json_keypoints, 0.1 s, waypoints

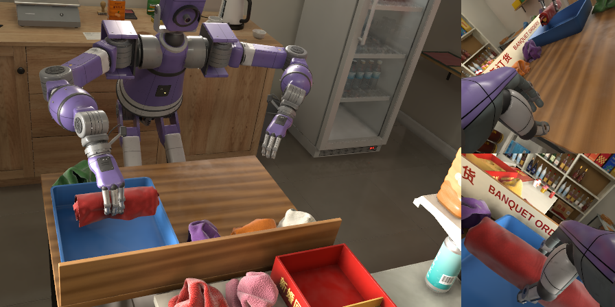R 714 -317 125, 13 8 -99, 98 12 14, 45, tips 20 2 124, 23 62 128, 4 60 129, -13 59 122. L 476 258 88, 13 -12 -98, -69 70 -18, 26, tips 15 -26 124, 21 -68 125, 4 -67 125, -13 -68 122. Base. Camera 1686 -533 927, -75 40 -52, 38 91 16
{"right": {"points": [698.0, -326.6, 243.6, 682.1, -320.8, 120.5, 745.7, -313.1, 129.7], "thumb": [19.9, 1.5, 124.4], "index": [22.7, 62.4, 128.5], "middle": [4.1, 60.1, 129.4], "ring": [-12.6, 59.3, 121.9]}, "left": {"points": [460.6, 273.3, 205.9, 459.6, 274.6, 83.7, 491.7, 242.2, 91.9], "thumb": [14.9, -26.2, 124.3], "index": [20.8, -67.7, 125.2], "middle": [4.2, -67.4, 125.1], "ring": [-12.6, -67.9, 121.8]}, "base": [0.0, 0.0, 0.000]}

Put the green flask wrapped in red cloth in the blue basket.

{"right": {"points": [706.6, -331.9, 233.2, 697.5, -325.2, 111.1, 746.9, -319.4, 118.1], "thumb": [20.7, 64.1, 106.4], "index": [17.6, 24.1, 111.4], "middle": [5.2, 36.5, 117.4], "ring": [-12.1, 53.0, 119.7]}, "left": {"points": [459.9, 273.4, 206.3, 458.7, 274.8, 84.0, 491.2, 241.9, 92.3], "thumb": [14.9, -26.3, 124.3], "index": [20.8, -67.4, 125.3], "middle": [4.3, -67.2, 125.2], "ring": [-12.8, -68.2, 121.7]}, "base": [0.1, -0.4, 0.000]}
